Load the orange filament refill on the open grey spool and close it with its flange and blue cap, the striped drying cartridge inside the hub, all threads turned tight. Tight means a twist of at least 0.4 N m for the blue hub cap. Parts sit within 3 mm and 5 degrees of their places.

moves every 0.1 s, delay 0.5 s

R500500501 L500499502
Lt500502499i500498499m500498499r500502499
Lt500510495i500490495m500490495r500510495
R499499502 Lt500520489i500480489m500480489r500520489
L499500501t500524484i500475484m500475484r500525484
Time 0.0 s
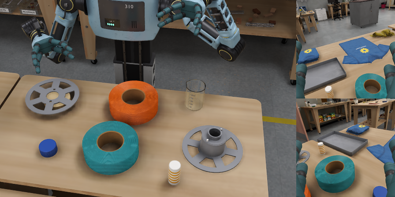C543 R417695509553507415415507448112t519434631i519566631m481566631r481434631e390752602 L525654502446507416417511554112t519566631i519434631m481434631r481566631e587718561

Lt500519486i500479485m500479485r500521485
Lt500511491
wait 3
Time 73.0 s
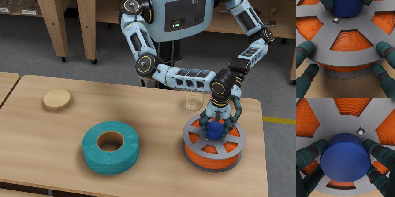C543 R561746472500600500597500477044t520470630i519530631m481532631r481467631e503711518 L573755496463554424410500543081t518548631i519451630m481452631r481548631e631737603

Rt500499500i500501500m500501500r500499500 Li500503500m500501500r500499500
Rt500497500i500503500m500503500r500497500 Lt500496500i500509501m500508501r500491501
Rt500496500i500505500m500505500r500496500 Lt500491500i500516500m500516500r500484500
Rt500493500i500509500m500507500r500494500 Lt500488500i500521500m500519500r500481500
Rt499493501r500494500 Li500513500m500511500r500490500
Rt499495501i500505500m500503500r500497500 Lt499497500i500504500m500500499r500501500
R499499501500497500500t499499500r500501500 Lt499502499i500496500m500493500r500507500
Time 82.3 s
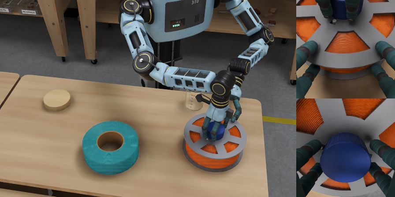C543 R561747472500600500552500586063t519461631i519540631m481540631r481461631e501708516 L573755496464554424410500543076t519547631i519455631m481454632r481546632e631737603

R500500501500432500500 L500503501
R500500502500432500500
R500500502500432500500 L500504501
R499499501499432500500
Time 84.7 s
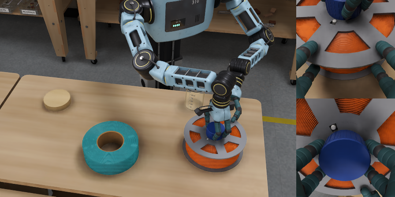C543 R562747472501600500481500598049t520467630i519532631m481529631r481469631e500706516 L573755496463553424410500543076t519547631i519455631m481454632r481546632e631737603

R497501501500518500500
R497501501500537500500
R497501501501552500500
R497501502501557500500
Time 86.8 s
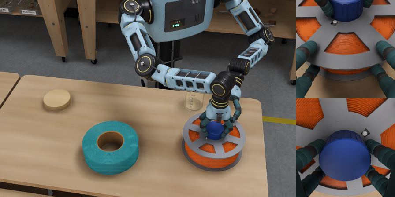C543 R561748471500600499599500490049t520467630i519532631m481529631r481469631e503711518 L573755496463553424410501544077t519547631i519455631m481454632r481546632e631737603

R499498504500443500500t499495501m500509500r500493500 L499498505
R498499502500437500500t499499501r500495500 L499501504
R499499501500436500500m500502500r500499500 L499504502
R499500500500438500500t500505500i500495500m500495500r500505500 L500505501
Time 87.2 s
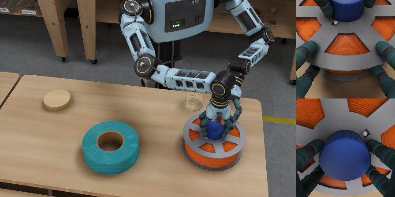C543 R562748472500600500600500496056t520463630i519536631m481533631r481465631e502711518 L573754496464554424410500543077t519547631i519454631m481454632r481546632e631737603

R499499500500448500500t500505500m500495500r500505500e501496499 L500505501
R499500501500461500500t500505500m500495500r500505500 L500505502
R500500502500480500500t500505500i500495500m500495500r500505500 L499505502
R500500501500497500500t500505500i500495500m500495500r500505500 L500506501
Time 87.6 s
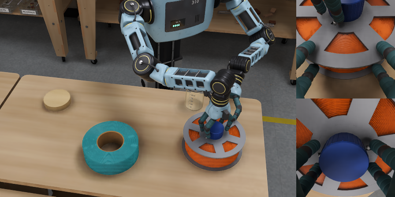C543 R562747473500600500585500553064t519459631i519539631m481540631r481459631e500710517 L573754497464554424410499543080t519548631i519452631m481452632r481548632e632737603

R500500501500519500500t500499500i500495500m500495500r500501500
R501500501500536500500t500499500i500499500m500499500 Lt499501500
R500501501500547500500t500514497i500482496m500481496r500519496
R500501501500548500500t500528492i500464487m500463487r500539487
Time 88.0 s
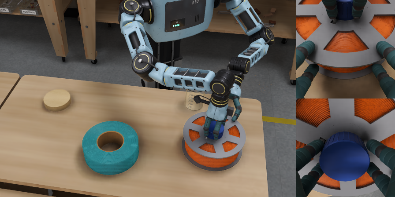C543 R561747473500600500540500591053t519465631i519534631m481535631r481463631e500708516 L573755497464554424410500543081t519548631i519451631m481452632r481548632e632737604

R499501501500535500500t500537485i500452475m500452475r500551475
R500500501500519500500t499534487m500452475r500550476 Lt498500500
R500500501 Li500501500
hold
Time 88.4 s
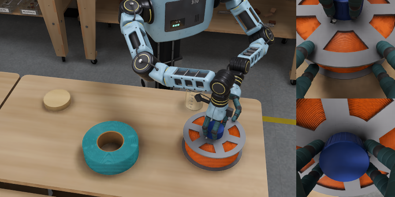C543 R561747473500600500561500579052t519464631i519532631m481533631r481464631e500708516 L573755497463553424410501543081t519548631i519451631m481452632r481548632e632737604

Lt498501500i500502500
hold
L500503502t498512500i500491501m500489500r500511500
L501499504t498514500i500490501
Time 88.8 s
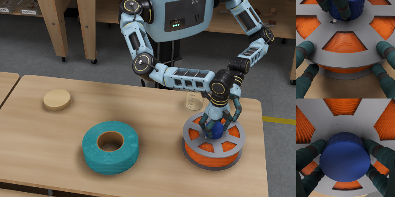C543 R561747474500600500585500552045t519469630i519530631m481531631r481467631e500710517 L573755497463553424410500543082t519548631i519450631m481452632r481548632e632737604

Rt500517496i500473492m500473492r500527493 L503491508t499515499i500488500m500491499r500509499
Rt500499500i500499500m500499500r500499500 L507481513t499509499i500490499m500496499r500504499
R500498500t500498500i500502500m500502500r500498500 L509469520t500503499i500496499
R500495501t499496500i500504500m500504500r500496500 L512462527t501496501i500501500
R499489501t499491500i500512500m500510500r500491500 L512461530i500503500
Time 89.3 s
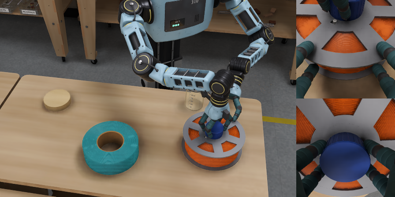C543 R561747474501600500585500552045t519469630i519530631m481531631r481467631e500710517 L573755497463553424410500543083t518549631i519450631m481451632r481549632e632737604

R498481501t499478500i500524499m500523499r500478499 L512464528t501496501
R494473502i500521499m500518500r500483500e497485495 L508474521
R489467503t500489500i500512500m500512500r500489500e490480492 L504485513
R482464504r500498500e481477490
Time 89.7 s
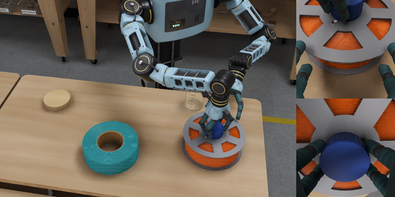C543 R561747473500600500586500551049t520466630i519532631m481533631r481465631e500710517 L575750501464554424410499543110t517564630i519439631m481442631r481558631e635735606

R475464505e474475489
R472466506e471477491
R473471506e473478493
R479479506t500501500e479484496
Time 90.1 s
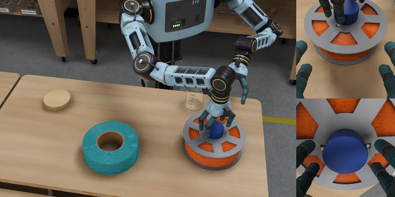C543 R561742473500600500586500551085t519448631i519550631m481550631r481449631e500707516 L579738510464554424410499543102t518559631i519441631m481442631r481558631e641731611

R487488504
hold
hold
hold
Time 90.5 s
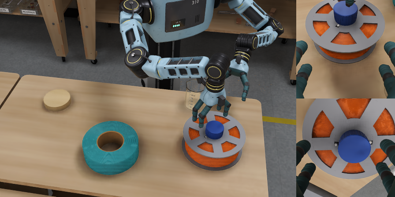C543 R554730474500600499586500551091t519446631i519554631m481553631r481447631e492700513 L579737511463554424410499543101t518559631i519442631m481442631r481558631e642730612

hold
L499499501
hold
hold
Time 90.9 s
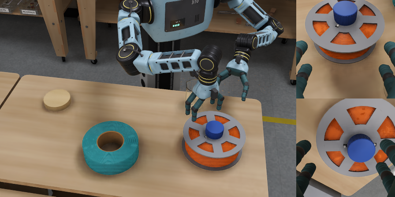C543 R549725476500600499586500551091t519447630i519553631m481553631r481447631e486696512 L579737511464554424410499543101t518559631i519442631m481442631r481558631e642730612

L499499500
hold
hold
hold
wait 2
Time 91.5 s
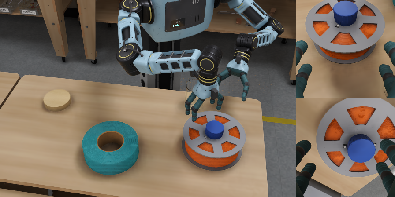C543 R549725476500600500586500551090t519447630i519553631m481553631r481447631e486696512 L579736511464554424410499543101t518559631i519442631m481442631r481558631e642730611

hold
hold
hold
hold
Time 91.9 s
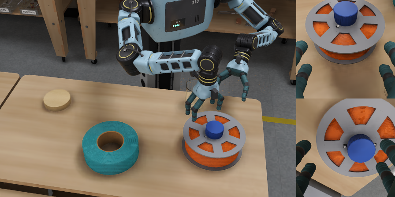C543 R549725476500600500586500551090t519447630i519553631m481553631r481447631e486696512 L579736510464554424410499543101t518559631i519442631m481442631r481558631e642730611

hold
hold
hold
hold
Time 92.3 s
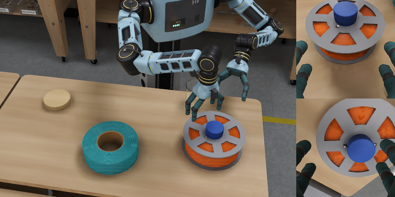C543 R549725476500600500586500551090t519447630i519553631m481553631r481447631e486696512 L579736510464554424410499543101t518559631i519442631m481442631r481558631e642730611

hold
hold
hold
hold
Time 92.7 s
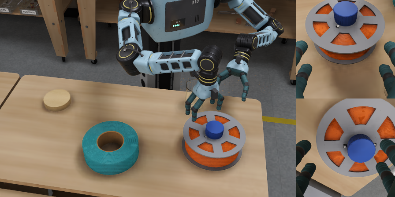C543 R549725476500600500586500551090t519447630i519553631m481553631r481447631e486696512 L579736510464554424410499543101t518559631i519442631m481442631r481558631e642730611

done
